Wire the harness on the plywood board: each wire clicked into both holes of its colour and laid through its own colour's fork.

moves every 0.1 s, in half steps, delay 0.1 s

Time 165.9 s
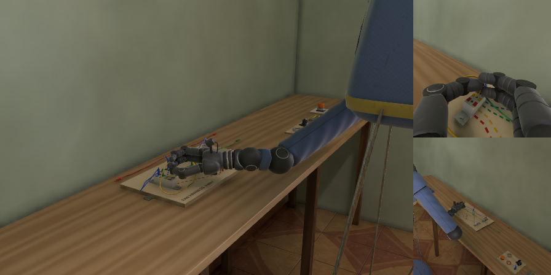C518 R472629575401509507505479598000t500490658i515502658m485508660e645585621

R486510493531498499500
R485512495524498500500
R492512497
R494510500e490498504
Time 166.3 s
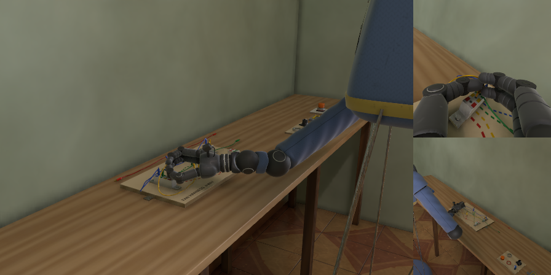C518 R469632574401508506503465594000t500490658i515503658m485508660e642585621

R494506500t500504498i500499500m500494498
R493504498t500502499i500500501m500496499
R493502498
R497504497
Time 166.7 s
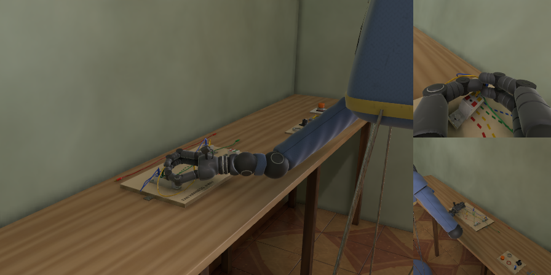C518 R468633575401508506503465594000t500489659i515503659m485508660e640585621

R500504497
R507506496
R513508497
R512510495
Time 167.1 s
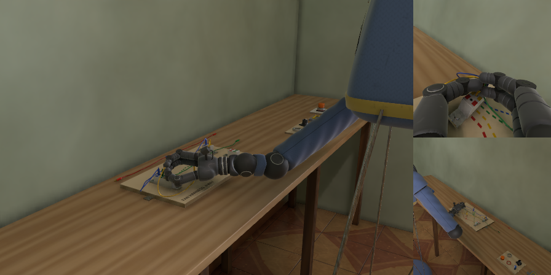C518 R468634575401508506503465594000t500489659i515503660m485508661e640586620

R507510496t500504498i500499499m500495498
hold
hold
hold
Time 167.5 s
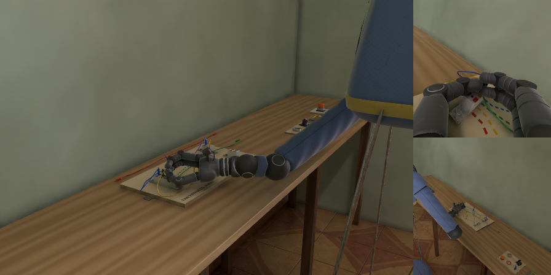C518 R469635575401508506503465594000t500490659i515504660m485508661e641586620

hold
R503506495
R503508495
R504510496
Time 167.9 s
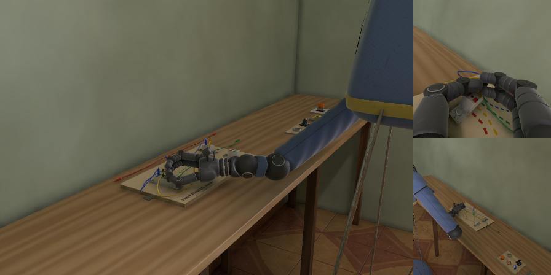C518 R469635575401508507503465594000t500490659i515504660m485508661e641586620

R504512496
R503514495
R503516495
hold
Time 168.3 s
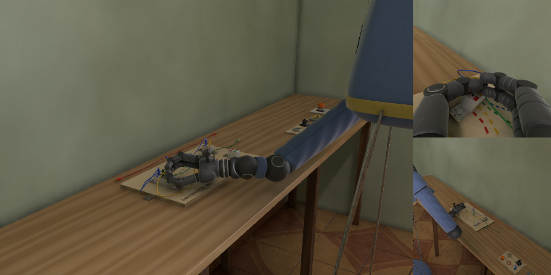C518 R469636575401508507503465594000t500490659i515504660m485508661e641586619

R504514496
hold
hold
R506506495t500502498i500499499m500496498
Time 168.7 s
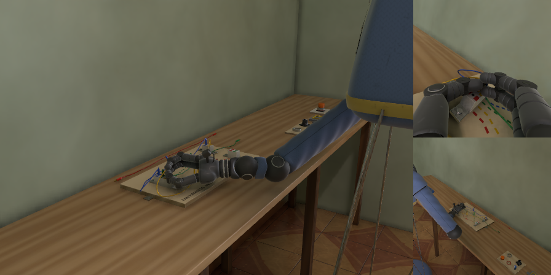C518 R469636575401508507503465594000t500490659i515505660m485508661e641587619

R506502495t500498499i500504500m500501499
R504500496t500493499i500510500m500506498
R507500496497500500500t500492500i500512501m500508499
R523492496483502499500i500511501m500507499
